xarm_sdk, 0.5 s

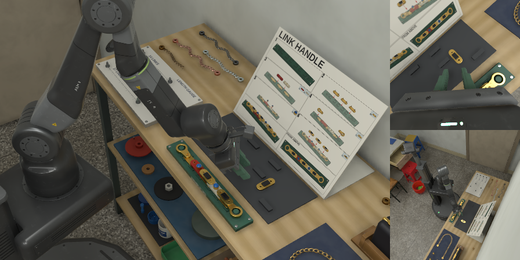R 398 -404 919, 40 -35 -85, -78 -61 -12, 31. Base. Camera -397 -936 1972, 54 48 -69, 67 -74 0
arm.set_servo_cartesian([397.5, -404.0, 919.2, -171.9, -31.2, -56.0])
arm.set_gripper_position(238)
base.move(0.0, 0.0, 0.0)

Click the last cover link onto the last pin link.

arm.set_servo_cartesian([416.5, -431.0, 918.9, -171.8, -45.6, -32.7])
